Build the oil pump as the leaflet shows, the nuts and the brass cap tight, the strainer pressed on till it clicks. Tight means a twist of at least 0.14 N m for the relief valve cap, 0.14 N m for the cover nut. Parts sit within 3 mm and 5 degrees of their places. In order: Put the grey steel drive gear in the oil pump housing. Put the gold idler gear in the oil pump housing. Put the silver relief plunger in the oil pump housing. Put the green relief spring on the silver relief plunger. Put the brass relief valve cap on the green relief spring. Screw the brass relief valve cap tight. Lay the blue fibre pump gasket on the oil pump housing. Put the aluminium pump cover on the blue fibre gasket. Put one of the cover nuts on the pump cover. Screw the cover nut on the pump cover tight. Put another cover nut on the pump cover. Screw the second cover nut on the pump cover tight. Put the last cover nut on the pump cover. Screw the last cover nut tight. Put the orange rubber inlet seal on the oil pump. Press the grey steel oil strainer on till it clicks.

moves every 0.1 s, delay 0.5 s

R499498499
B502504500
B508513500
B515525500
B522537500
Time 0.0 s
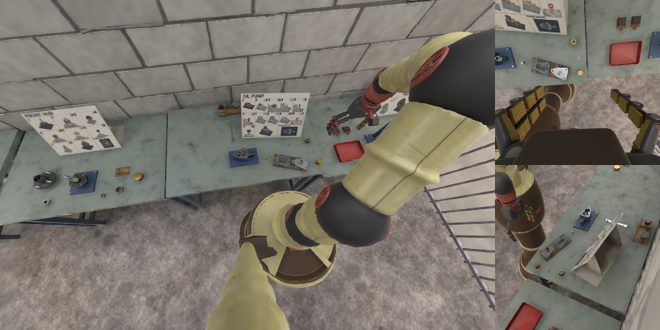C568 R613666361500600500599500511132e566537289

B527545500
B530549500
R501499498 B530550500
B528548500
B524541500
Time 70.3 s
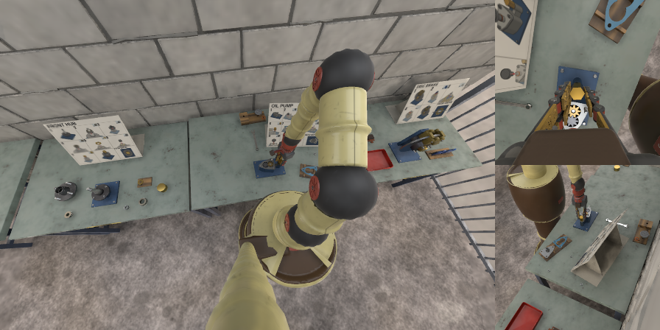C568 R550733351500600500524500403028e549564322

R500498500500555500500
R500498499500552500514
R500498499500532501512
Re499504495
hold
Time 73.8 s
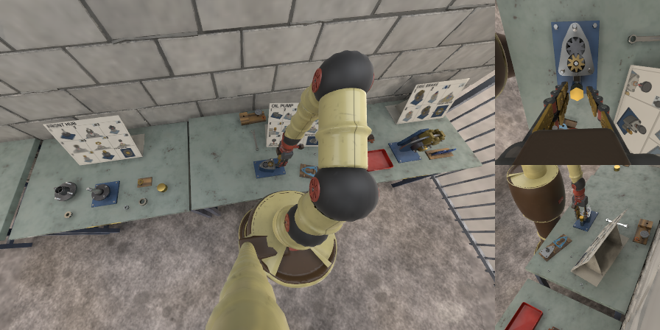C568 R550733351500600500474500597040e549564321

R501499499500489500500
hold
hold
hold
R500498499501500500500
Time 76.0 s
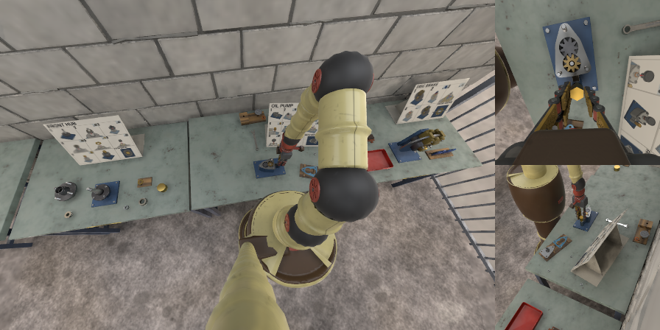C568 R550733351500600500510500600028e548564321

R500499499500555500500
R500499499500555500500
R499499499500556500500
R499499499500556500500
R499499499501555500500
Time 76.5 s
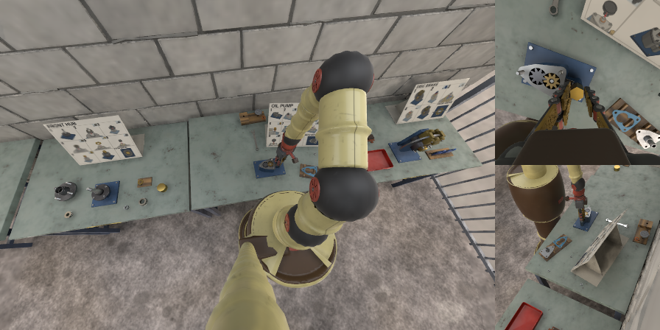C568 R551733351500600500591500542028e549564321

R499499499501555500500
R499499499500555500500
R499499499500555500500
R499499499501555500500
R499499499501555500500
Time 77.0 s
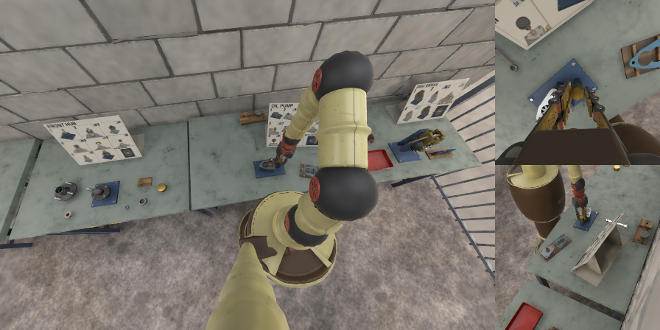C568 R551734351500600500582500443028e548564321

R499499500500555500500
R499499500500555500500
R499499500501556500500
R499499500501556500500
R499499500500551500515
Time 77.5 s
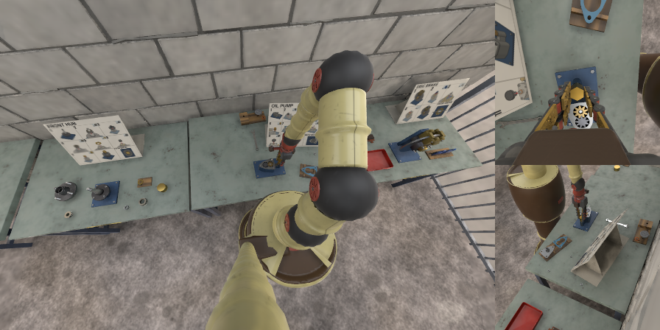C568 R551734351500600500493500400028e548564321

R499499500500531500512
hold
hold
R501498498501496500500
R501498498501477500500
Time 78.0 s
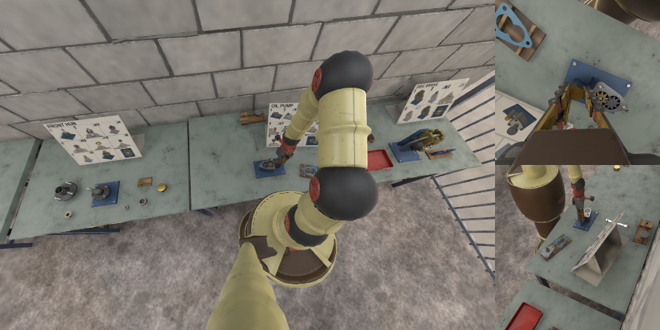C568 R550734351500600500410500456028e548564321

R501498499500456500500
R501499499500447500500
R501499499500445500500
R501499499500445500500
R501498499500445500500
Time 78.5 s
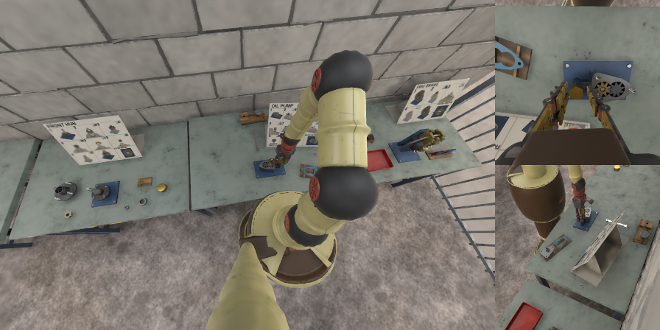C568 R550734351500600500402500479041e549564321

R501498499500445500500
R500499499500445500500
R500499499500446500500
R501499499500446500500
R501498499500445500500
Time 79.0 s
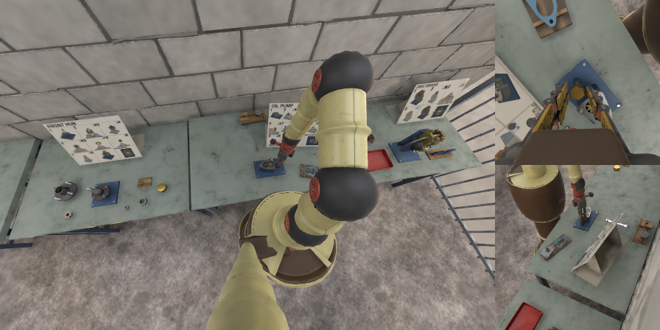C568 R550734351500600500459500409040e549564321

R501499499500445500500
R500499499500445500500
R500499499500445500500
R501498500500445500500
R501498500500445500500
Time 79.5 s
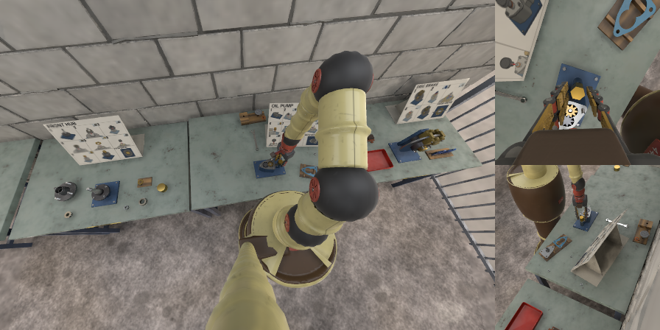C568 R551734351500600500557500418040e549564321

R500499499500445500500
R500499499500445500500
R500499499500446500500
R500498499500446500500
R500498499500445500500
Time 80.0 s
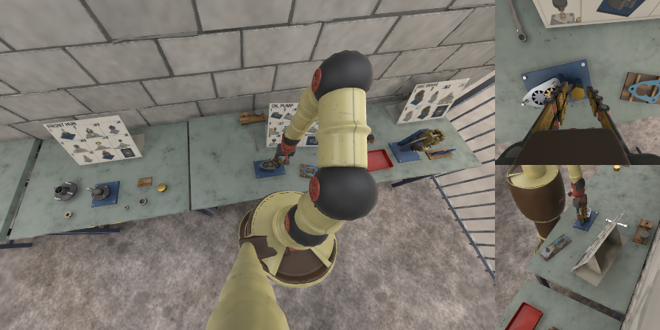C568 R551734351500600500600500507040e549564321

R500498500500445500500
R500499499500445500500
R501499499500445500500
R501499499500445500500
R500498499500445501479
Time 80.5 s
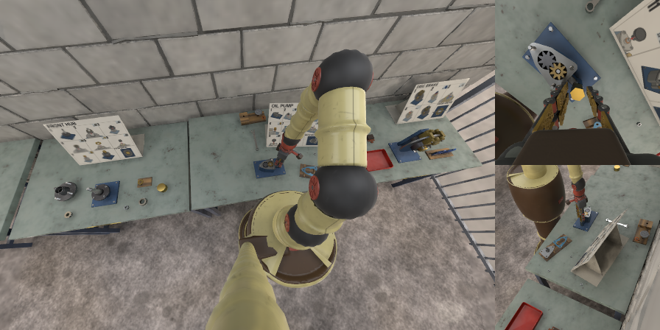C568 R550734351500600500545500589040e548564322

R500498499500445501500
R501499499500449500500
R500499498500468500500
hold
hold
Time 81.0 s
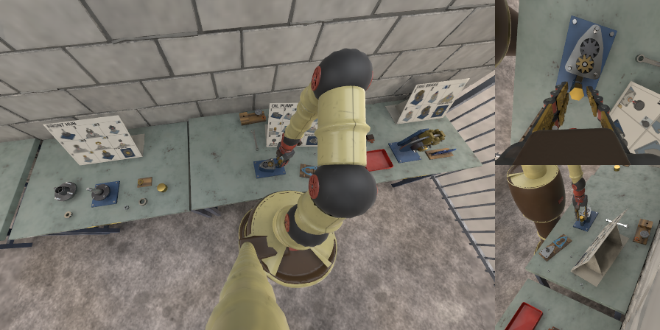C568 R550734351500600500446500584040e548564322

hold
hold
hold
R500499500501523500500
R500499500501546500500
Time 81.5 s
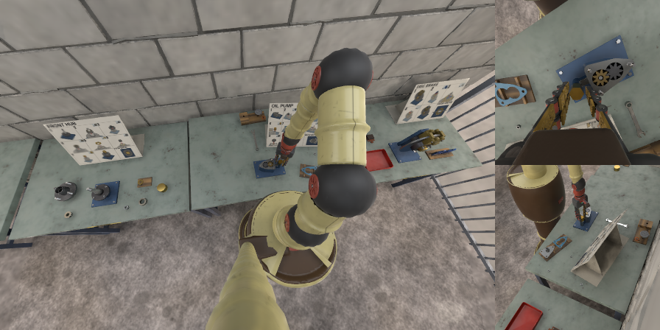C568 R550734351500600500405500530032e548564322

R500499500500555500500
R500499500500555501500
R500499500501555501500
R500499500501555500500
R500499500501555500500
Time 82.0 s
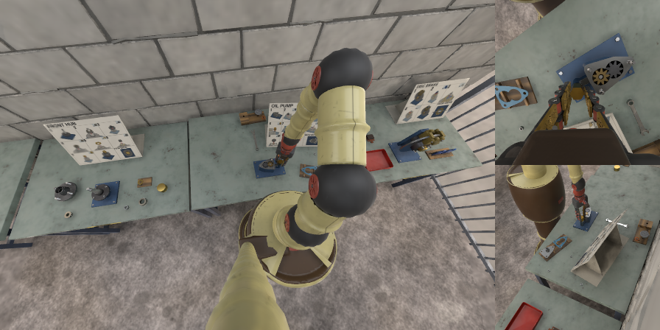C568 R550734351500600500409500542028e548564323

R500499500501555500500
R500499499501555500500
R500499499501555500500
R500499499501555500500
R500499499501555499500
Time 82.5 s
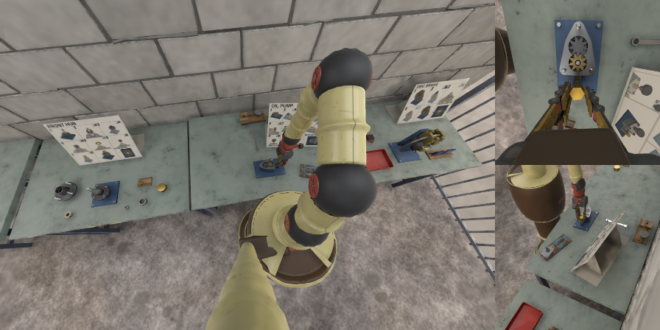C568 R550734351500600499490501599028e548564323

R500499499501555499500
R500499499501555499500
R500499499501555499500
R500499499500555499500
R500499499500555500500
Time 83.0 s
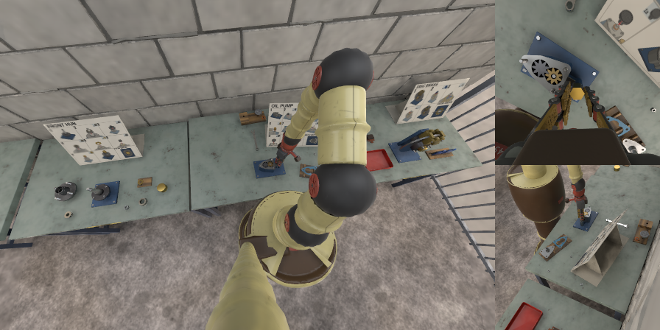C568 R551734351499600500580501560028e549564323

R499499499500555499500
R499499499500555499500
R499499499500556500500
R499499499500556500500
R499499499500555500500
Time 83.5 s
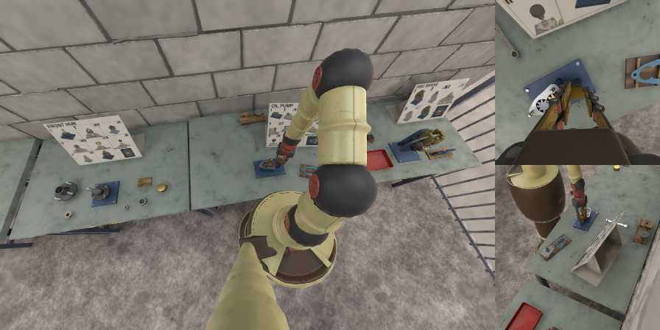C568 R551734351500600500592500461028e549564323

R499499500500555500500
R499499500500555500500
R499499500500555501500
R499499500500555501500
R499499500500555500500
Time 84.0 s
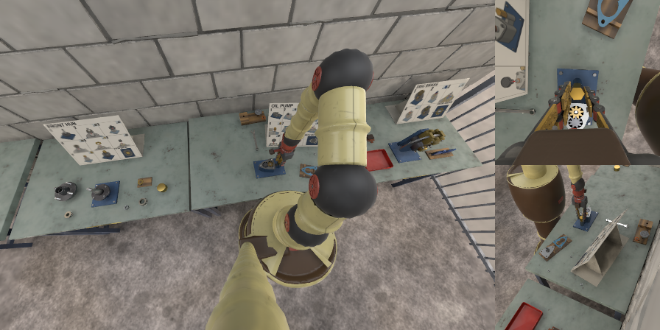C568 R550734351500600501513501401028e548564323

R499499500500552500514
R500498500500532501512
Re500504497
hold
R500498499500496501500
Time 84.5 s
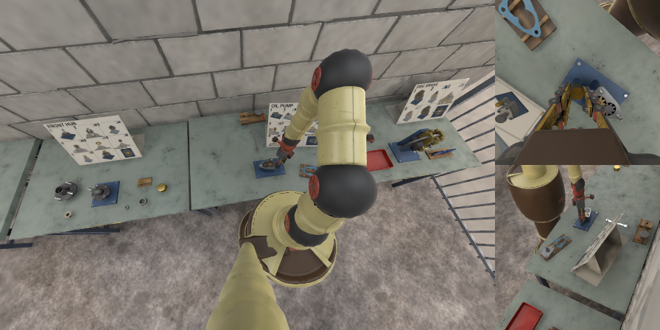C568 R550734351500600501422501438028e548564323

R500499498500477501500
R500499498500456500500
R501499499500447500500
R501499499500445500500
R501499499500445500500
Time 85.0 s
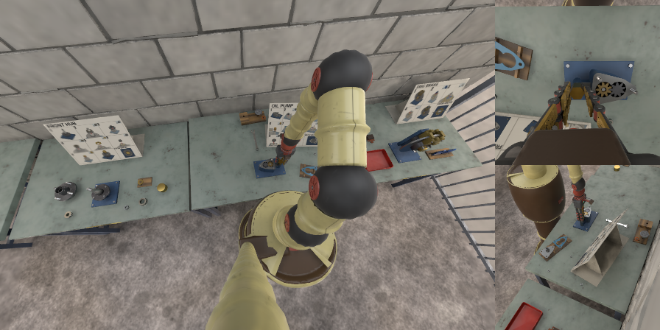C568 R550734351500600501402501482031e548564322

R501498499500445500500
R501498499500445500500
R500498499500445500500
R500499499500445500500
R501499499500445500500
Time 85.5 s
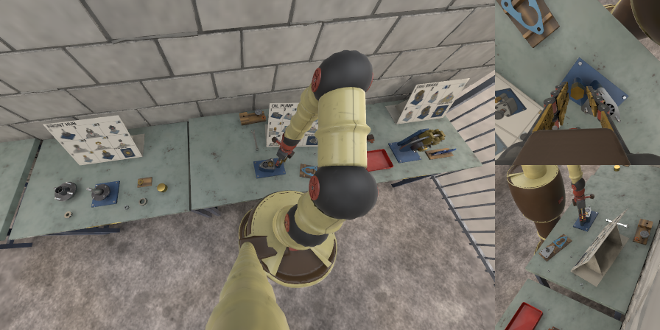C568 R550734351500600500440500420040e549565322

R501499499500445500500
R501498499500446500500
R501499499500446500500
R500499500500445500500
R500499500500445500500
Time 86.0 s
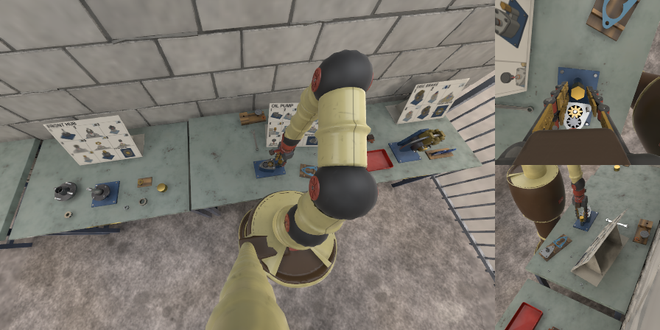C568 R550734351500600501539500408040e549564322

R500498499500445500500
R501498499500445500500
R501498499500445500500
R500499499500445500500
R500499499500445500500
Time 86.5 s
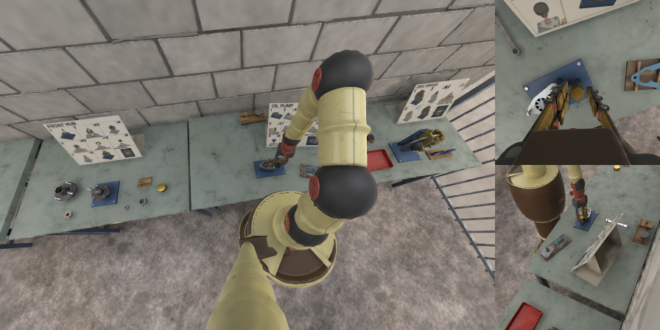C568 R551734351500600500599500486040e549565322

R500499499500445500500
R500498499501445500500
R500498499501445500500
R500499499500446500500
R500499499500446500500
